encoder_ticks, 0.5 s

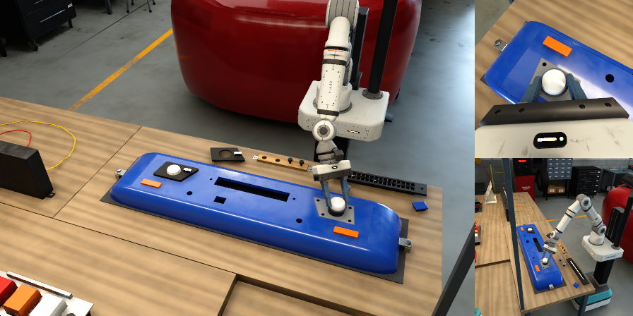R joints -6 33 113 -86 -18 -119, 659 134 118, 51 37 -78, 60 -80 1, 49. Torso joints 544. Base. Camera 1667 212 1060, -73 -30 -62, -36 93 -2
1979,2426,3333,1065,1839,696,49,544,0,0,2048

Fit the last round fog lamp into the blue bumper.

1980,2457,3336,1166,1834,588,43,544,0,0,2048
